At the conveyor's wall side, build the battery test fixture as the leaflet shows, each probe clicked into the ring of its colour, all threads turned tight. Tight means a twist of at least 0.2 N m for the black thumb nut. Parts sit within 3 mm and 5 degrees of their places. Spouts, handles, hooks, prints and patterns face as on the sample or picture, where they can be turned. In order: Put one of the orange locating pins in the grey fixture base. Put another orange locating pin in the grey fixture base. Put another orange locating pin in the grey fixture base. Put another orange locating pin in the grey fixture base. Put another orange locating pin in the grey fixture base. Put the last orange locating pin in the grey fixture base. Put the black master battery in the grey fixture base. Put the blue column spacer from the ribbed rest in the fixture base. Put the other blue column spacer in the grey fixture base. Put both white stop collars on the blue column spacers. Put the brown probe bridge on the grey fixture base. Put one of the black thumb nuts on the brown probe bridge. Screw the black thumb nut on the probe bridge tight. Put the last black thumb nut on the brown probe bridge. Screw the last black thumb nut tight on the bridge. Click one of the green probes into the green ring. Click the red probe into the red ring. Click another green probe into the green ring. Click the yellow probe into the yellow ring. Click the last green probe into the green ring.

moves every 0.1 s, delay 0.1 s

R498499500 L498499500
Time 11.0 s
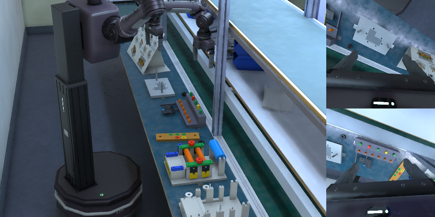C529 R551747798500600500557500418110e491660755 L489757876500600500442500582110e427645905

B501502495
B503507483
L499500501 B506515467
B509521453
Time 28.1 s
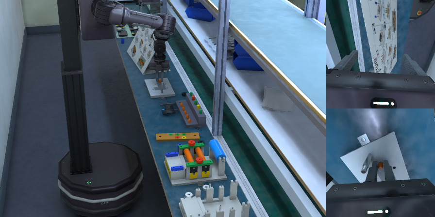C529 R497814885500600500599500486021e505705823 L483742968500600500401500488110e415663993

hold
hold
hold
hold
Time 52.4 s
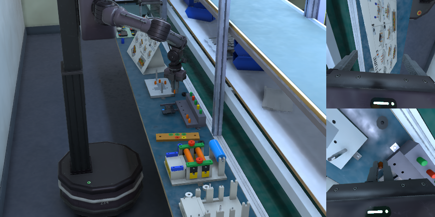C529 R517804835501600500588499453011e498695775 L483742967500600500401500488110e414663993

R485499548e514509540
R485500547e512509543
R486502545
R489507534
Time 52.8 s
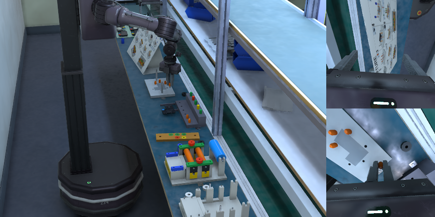C529 R511804857500600500588499453011e504699793 L483742968500600500401500488110e414663993

R493511521
R496508508
R498503501
hold
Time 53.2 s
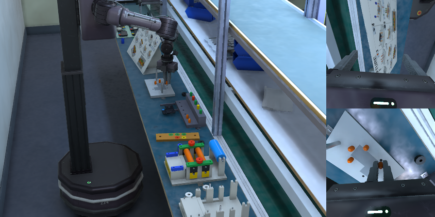C529 R507807868500600500588499453011e506703803 L483742968500600500401500488110e414664993

hold
hold
hold
R500499498
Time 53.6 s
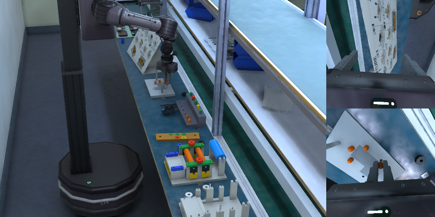C529 R507808868500600500588500453011e506703803 L483742968500600500401500488110e414664993

hold
hold
hold
hold
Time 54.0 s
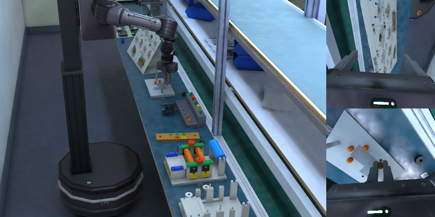C529 R508808868500600500588500453011e506703803 L483742968500600500401500488110e414664993

R499501499
R499504499
R499507498
R499509499
R499511499
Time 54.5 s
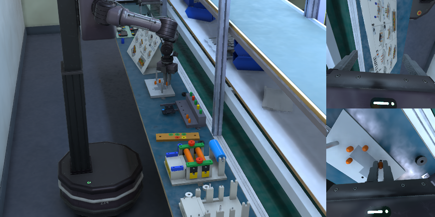C529 R508809868500600500588500453011e505704803 L483742968500600500401500488110e414664993

R500512499
R500513499
R499513499
R499513499
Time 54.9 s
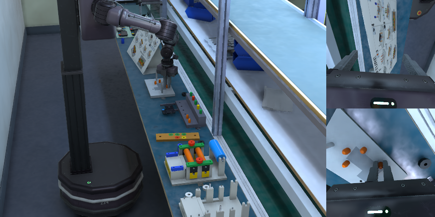C529 R508813868500600500588500453011e505706804 L482742967500600500401500488110e414663993

hold
hold
hold
R499506499500501500510
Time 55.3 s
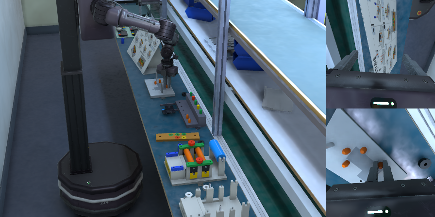C529 R508813868500600500588500453011e505706804 L482742967500600500401500488110e415663993

R499501499500501500508
R499499499
hold
hold
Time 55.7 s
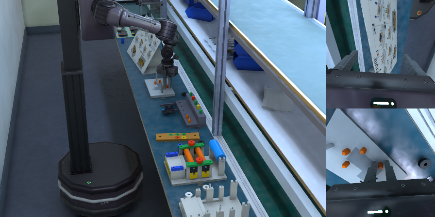C529 R508813868500600500588500452021e505707804 L483742968500600500401500488110e414664993

hold
hold
hold
hold
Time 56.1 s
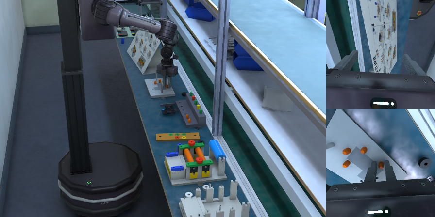C529 R507813868500600500588500452019e505706804 L482742968500600500401500488110e414664993

R499487499e502491500
R500474496500500500505e503484495
R504470484e501482481
R507474469e498482469
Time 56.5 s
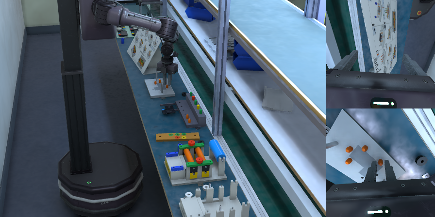C529 R508808867500600500588500452019e505703802 L483742968500600500401500488110e414663993

R511481458e494484462
R513488452e490486459
R513494450e487488460
R513498450
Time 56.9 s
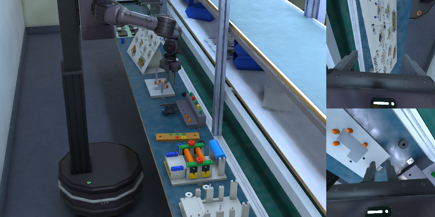C529 R513799851500600500588500452024e503695786 L483742967500600500401500488110e414663993

R513500450
R513501449
R514501449
R514501450e481493474
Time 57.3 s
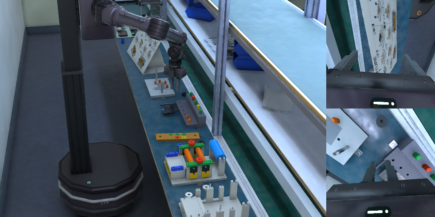C529 R519799829500600500588500452024e494692769 L483742967500600500401500488110e414663993

R513501450
R514501450
R513501450
R513502450
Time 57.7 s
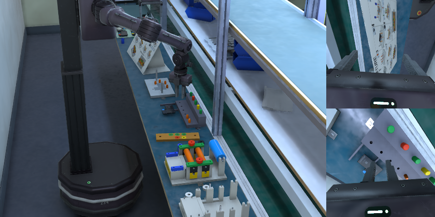C529 R525799807500600500588500452024e485690758 L483742967500600500401500488110e414664993

R513503451
R512506453e493498494
R509511466
R505514480
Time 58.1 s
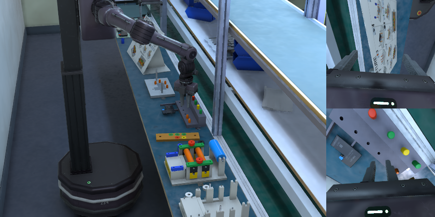C529 R531801785500600500588500452024e479690752 L483742967500600500401500488110e414663993

R501510492
hold
hold
R499499500
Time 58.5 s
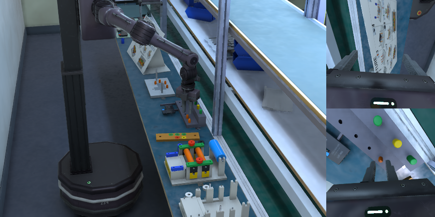C529 R533806780500600500588500452024e479691752 L483742967500600500401500488110e414663993

R500501500
R500511501
R500521501500500500476
R499518500
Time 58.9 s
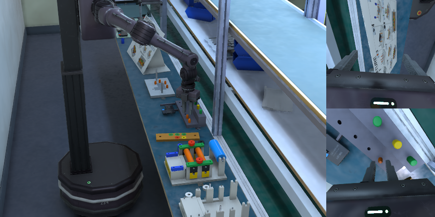C529 R533807780500600500588500452024e480692753 L482742967500600500401500488110e414663993

R499508501
hold
hold
hold
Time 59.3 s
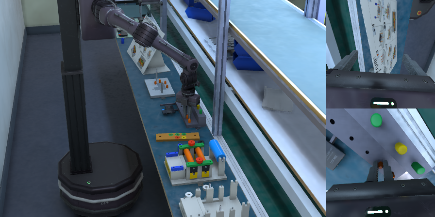C529 R533813780500600500588500452011e482694755 L483742967500600500401500488110e414663993

hold
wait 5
R498499500
hold
hold
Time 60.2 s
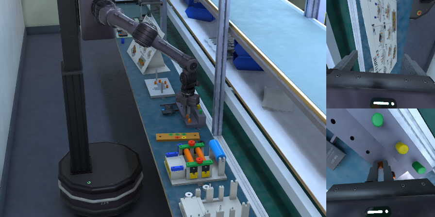C529 R533813780500600500588500452011e482694755 L483742967500600500401500488110e414663993

hold
R499483500
R498468503
R492469516500497500500
R485478531500494500500
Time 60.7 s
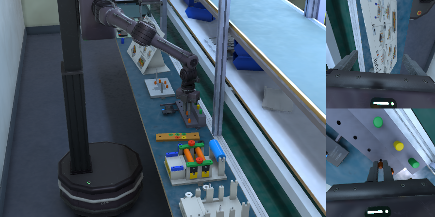C529 R533806781500600500588500452011e479691752 L483742967500600500401500488110e414663993

R482484541500492500500e507495505
R481488545500491501500e513495510
R480490547500491500500e515498513
R479491547500491500500e516499514
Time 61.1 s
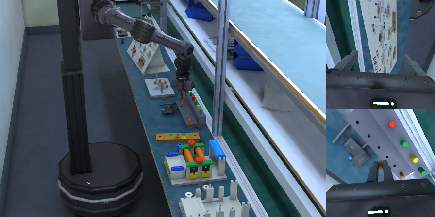C529 R526798797500600500593500462011e481689753 L482742967500600500401500488110e414663993

R479490547501491500500e518498517
R479490546500491500500
R479490546500492500500
R479491547500492501500
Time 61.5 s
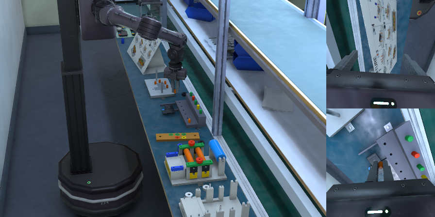C529 R517794818501600500597499475011e488688760 L483742967500600500401500488110e414663993

R479490547500491500500
R479490546500491500500e523498534
R479492546501491500500e522497537
R479495546501491500500
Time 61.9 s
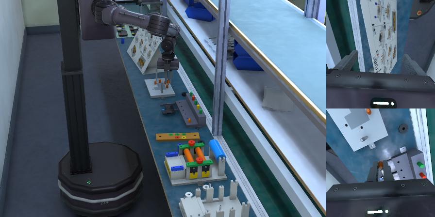C529 R508790839500600499599500488011e498688773 L483742967500600500401500488110e414663993

R480502543500491500500
R484512537500493500500
R490526522501496500500
R496536507
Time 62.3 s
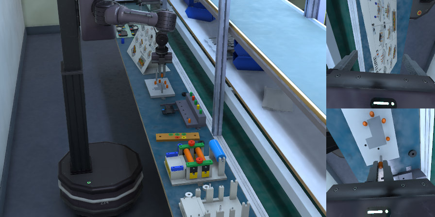C529 R500791858500600499600500501011e505691792 L482742968500600500401500488110e414664993

R499536499
R500528498500500500500e499514508
R499515499e500506507
hold
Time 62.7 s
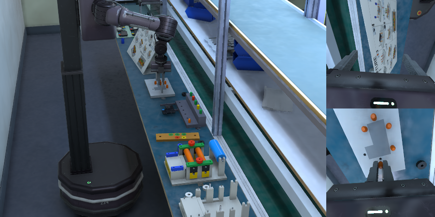C529 R499806860500600500600500502011e505699796 L483742967500600500401500488110e414663993

hold
R500499498
hold
R500502497
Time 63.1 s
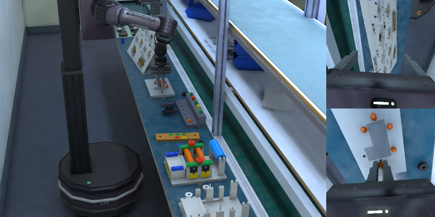C529 R499807860500600500600500503011e505700797 L482742968500600500401500488110e414663993

R499504497
R499507498
R500509499
R500511499
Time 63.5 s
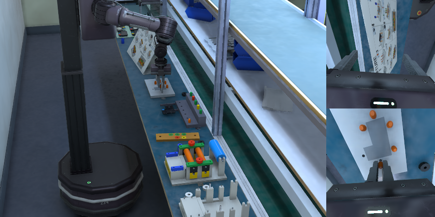C529 R499809859500600500600500503011e505701797 L483742968500600500401500488110e414663993

R499512499
R499514499
R500514498
R500513498
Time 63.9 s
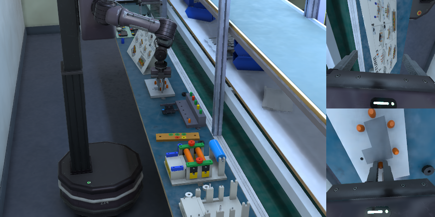C529 R499813859500600500600500503011e505703797 L482742968500600500401500488110e414663993

hold
hold
hold
R500506498500500500510
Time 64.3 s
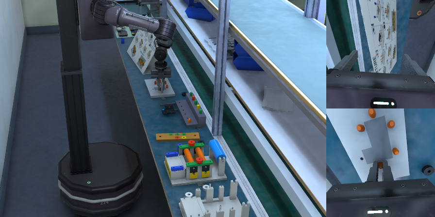C529 R499813859500600500600500503011e505703798 L482742968500600500401500488110e415663993

R500501498500500500508
R500500498
R500499499
hold
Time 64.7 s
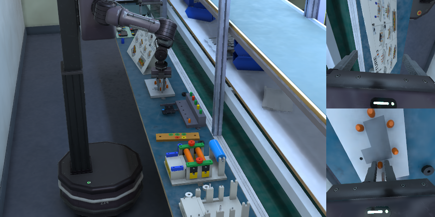C529 R499813859500600500600500503021e505704797 L483742968500600500401500488110e415663993

hold
R498499499
hold
hold
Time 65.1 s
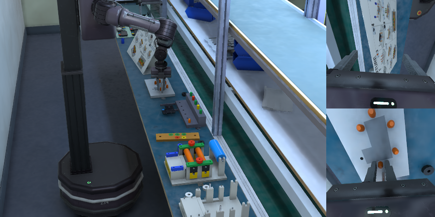C529 R499813859500600500600500503019e505703797 L482742968500600500401500488110e414663993

R500500499
hold
hold
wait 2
R499500498
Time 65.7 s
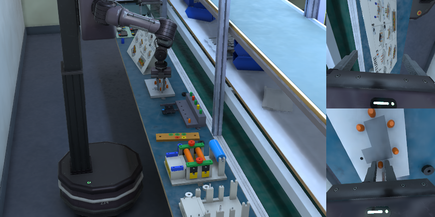C529 R499813859500600500600500503019e504703797 L482742968500600500401500488110e414663993

hold
hold
hold
R500484499e502489498
R500467499500501500505e503480494
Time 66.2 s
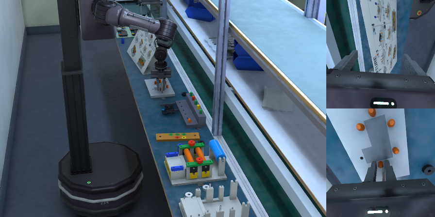C529 R499813859500600500600500503019e504703797 L483742968500600500401500488110e414663993

R501458496e502475489
R503459489500501500500
R509470474500504500500
R515485459500507500500
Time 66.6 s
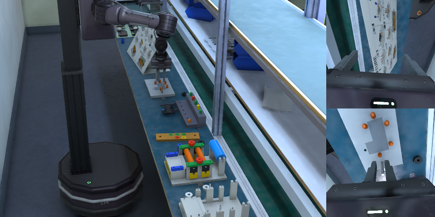C529 R500797857500600500600500501019e505693792 L482742968500600500401500488110e414663993

R518496451500508500500
R519501449500508500500e480493459
R519503450500508500500e479494465
R519504451500508500500
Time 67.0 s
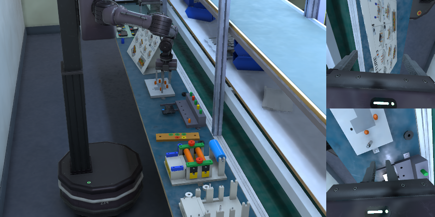C529 R507793837500600500599500490024e497689773 L483742967500600500401500488110e414663993

R518505451500508500500
R519504451500508500500
R518504451500508500500
R518504451500508500500e483498484
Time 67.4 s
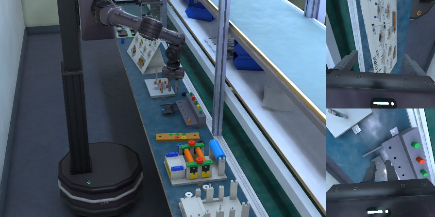C529 R516795816500600500598500478024e487689759 L483742967500600500401500488110e414664993

R518504451499508500500e485498487
R519504451500508499500e487499489
R518505451500508500500
R519504451500508500500
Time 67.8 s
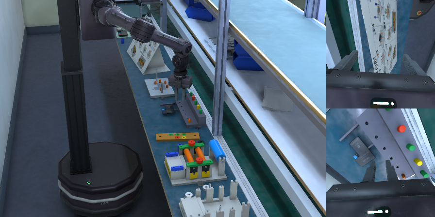C529 R524798794500600500594500466024e478688752 L483742967500600500401500488110e414663993

R518506453500509499500
R517509456499508499500
R512514468499505500500
R507517483
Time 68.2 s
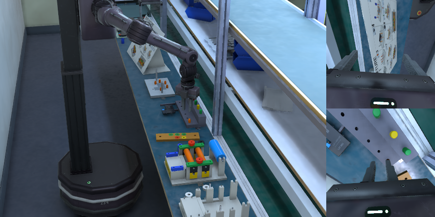C529 R533801773500600500589500454024e476689750 L483742967500600500401500488110e414663993

R503511493500501499500
hold
R498499500
hold
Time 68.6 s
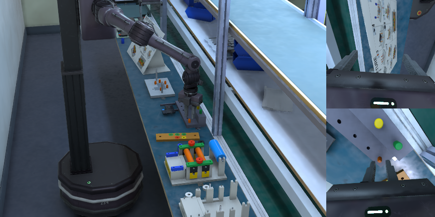C529 R535806769500600500588500452024e477691751 L483742967500600500401500488110e414663993

hold
hold
R499499501
R499499502
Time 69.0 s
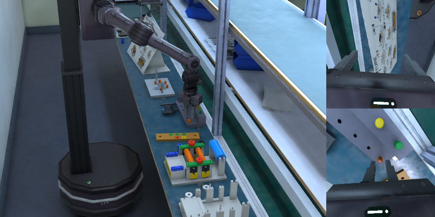C529 R535806769500600500588500452024e477691751 L483742967500600500401500488110e414663993

hold
hold
hold
R499511501
R499521502500500501476
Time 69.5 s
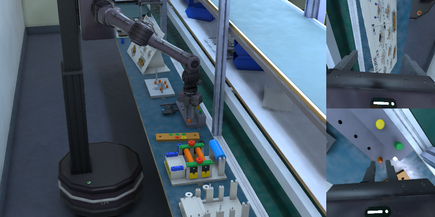C529 R535806769500600500588500452024e477691751 L483742967500600500401500488110e414663993

R499517501
R500507501
R499502500
hold
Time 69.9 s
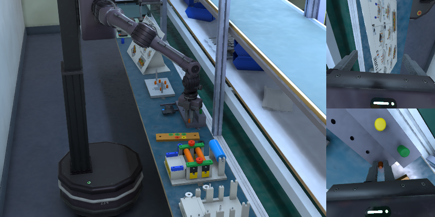C529 R535813770499600500588501452012e480694754 L483742967500600500401500488110e414663993

hold
hold
hold
hold
R499487500e498492498
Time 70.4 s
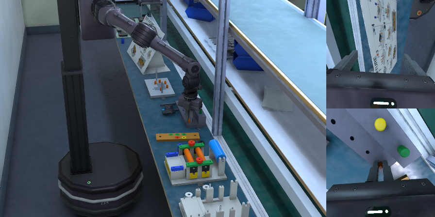C529 R535813770499600500588501452011e480694754 L483742967500600500401500488110e414663993

R497474503e495487494
R490472517
R482478533
R477484543
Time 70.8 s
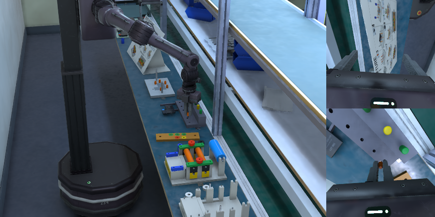C529 R532803775500600500588500452011e477690751 L483742967500600500401500488110e414663993

R475488548
R475490550500500500500
R475491549e512499509
R474491549e516497512
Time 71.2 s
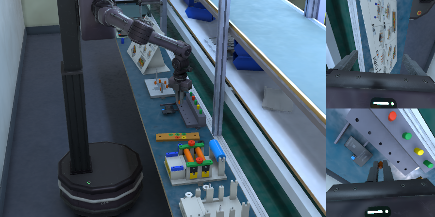C529 R522798796500600500588500452011e477689751 L483742967500600500401500488110e414663993

R474491549
R474490549
R474490549
R474491549
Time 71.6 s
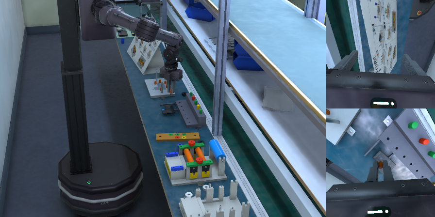C529 R511794817500600500588500452011e484689757 L483742967500600500401500488110e414664993

R475491549e528500535
R475491549
R475492549
R475500548
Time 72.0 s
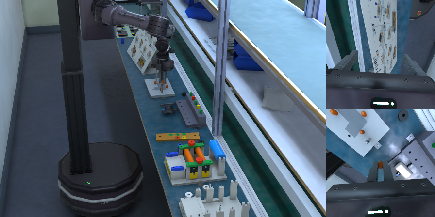C529 R500790839500600500588500452011e496690771 L483742967500600500401500488110e414663993

R476510545
R479523540e515518547
R482534533
R488534522
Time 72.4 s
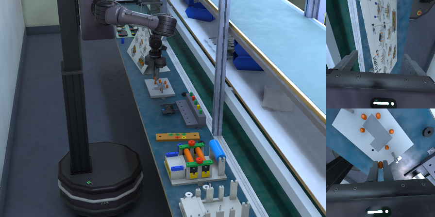C529 R490797859500600500588500452011e504696791 L482742968500600500401500488110e414663993

R493527511
R496515504
hold
hold
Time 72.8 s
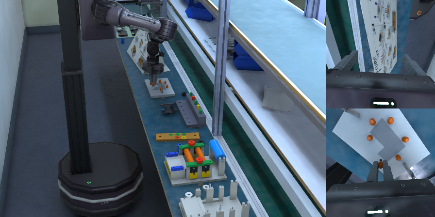C529 R488807864500600500588500452011e505704800 L483742968500600500401500488110e414663993

hold
hold
hold
hold
R500499498
